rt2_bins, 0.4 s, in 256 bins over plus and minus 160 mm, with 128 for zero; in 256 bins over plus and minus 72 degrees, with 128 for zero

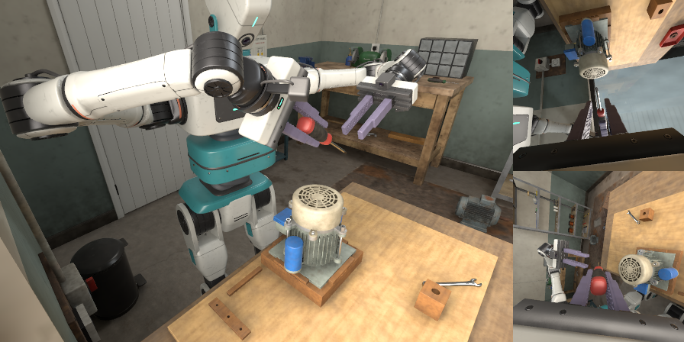R 446 -41 391, -10 82 -57, 7 -57 -82, 28. L 426 107 354, 12 -89 -44, 99 14 0, 30. Base. Camera 806 -425 597, -72 49 -49, 57 82 -2

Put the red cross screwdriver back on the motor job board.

0 128 128 128 128 128 128 254 132 102 114 128 128 128 196 128 128 128
